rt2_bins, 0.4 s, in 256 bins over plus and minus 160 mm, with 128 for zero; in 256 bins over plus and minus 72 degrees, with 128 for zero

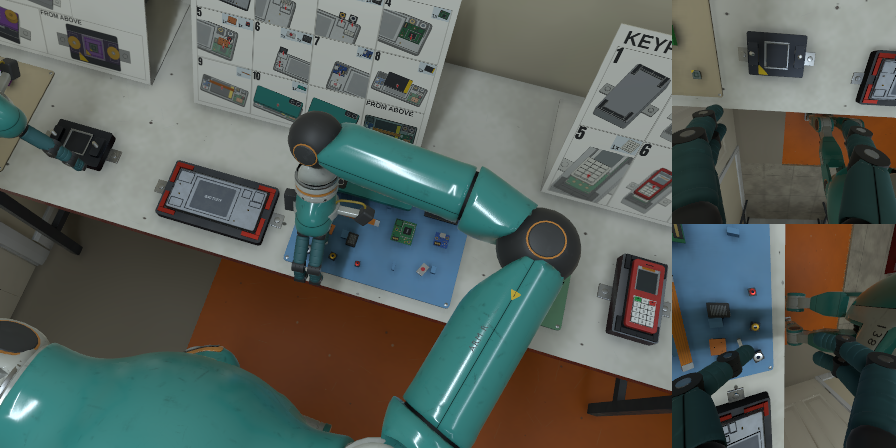R 364 -64 912, -39 -8 -92, -92 -5 39, 63, tips 0 -41 140, 12 39 140, -12 39 140. L 380 393 990, 1 -1 -100, 0 -100 1, 126, tips 0 75 145, 12 -74 147, -12 -74 147. Base. Camera 134 -175 1794, 31 10 -94, 29 -96 -1

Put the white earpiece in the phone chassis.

0 132 129 126 113 116 83 185 128 135 123 128 117 125 128 117 125 128 128 128 128 128 128 0 128 128 128 128 128 128 128 128 128 128 128 128
